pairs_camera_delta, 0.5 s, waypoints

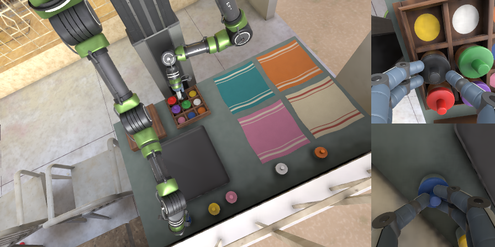R -6 435 957, 21 37 90, 13 -93 35, 4, tips 0 -12 145, 12 9 146, -12 10 147. L -27 -167 1204, 21 38 90, 11 91 -41, 30, tips 0 27 145, 12 -21 146, -12 -21 146. Base. Camera 1081, -20 -38 -90

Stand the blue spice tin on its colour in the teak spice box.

R: position x=+0 y=+0 z=+0 grip=-4 thumb thumb_x=+0 thumb_y=+10 thumb_z=-4 index index_x=+0 index_y=-6 index_z=-2 middle middle_x=+0 middle_y=-8 middle_z=-4 | L: position x=-3 y=-4 z=-11 grip=+1 thumb thumb_x=+0 thumb_y=-2 thumb_z=+0 index index_x=+0 index_y=-2 index_z=+0 middle middle_x=+0 middle_y=-3 middle_z=+0 | base forward=+0 left=+0 turn_left=+0.0
